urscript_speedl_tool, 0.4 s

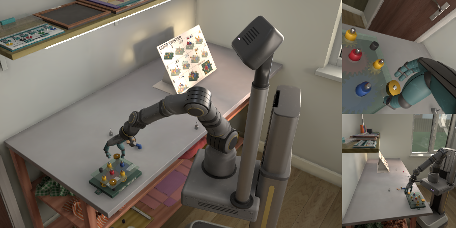R -236 1048 1209, 0 100 0, -99 0 11, 44, tips 13 11 105, 20 67 105, 6 68 106. Base. Camera 1110, 0 57 82, 100 0 0

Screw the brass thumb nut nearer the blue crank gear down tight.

speedl(in_tool([0.001, -0.013, 0.001, 0.00, 0.00, -0.10]), a=5)
rq_move(114)
set_thumb([0.000, 0.000, 0.000])
set_index([0.000, 0.000, 0.000])
set_middle([0.000, 0.000, 0.000])
set_base([0.000, 0.000, 0.000])
